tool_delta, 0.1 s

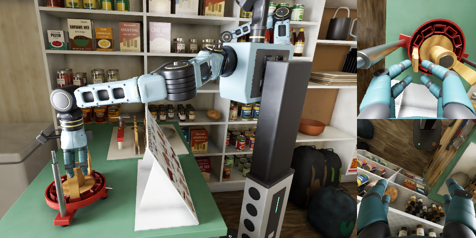R 270 149 1308, 0 100 0, -81 0 -59, 112, tips 19 -66 131, 19 66 131, -19 66 131, -19 -66 131. L -295 356 570, 1 100 -1, -35 1 94, 19, tips 18 17 131, 19 -18 131, -19 -17 131, -19 16 131. Base. Camera 507, 1 31 95, 100 -3 0

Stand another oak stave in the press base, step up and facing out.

L498502479500500497501t500500500m500500500r500501500 B500500500
